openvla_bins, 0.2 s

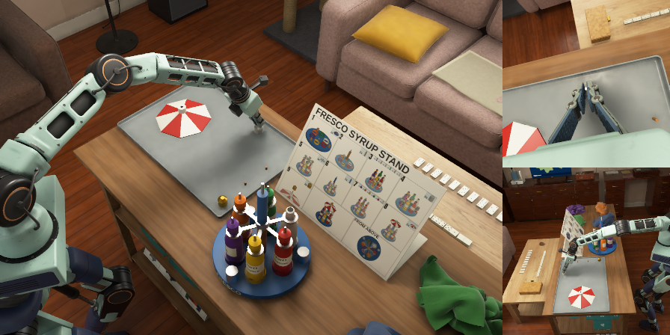R 23 -154 1618, 30 36 88, 71 53 -46, 6. Base. Camera 1184, -1 -65 -76

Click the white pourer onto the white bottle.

124 118 108 128 128 128 0 128 128 128
